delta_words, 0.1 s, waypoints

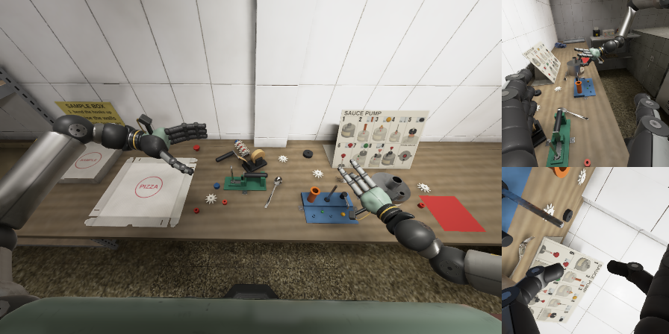R 377 511 368, -19 29 94, -55 -82 14, 51, tips 0 -35 132, 23 101 131, 0 34 133, -23 101 131. L -165 341 364, 99 14 -8, -10 15 -98, 126, tips 0 76 145, 23 -74 147, 0 -74 147, -23 -74 147. Base. Camera 1559, 0 76 65, 100 0 0

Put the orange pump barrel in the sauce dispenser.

R left 14 down 5 away 17 tipnear 2 cw 6 tipleft 8 open 1t500499500i500503497m500501500r500503497 L left 1 tipaway 0 B500500500
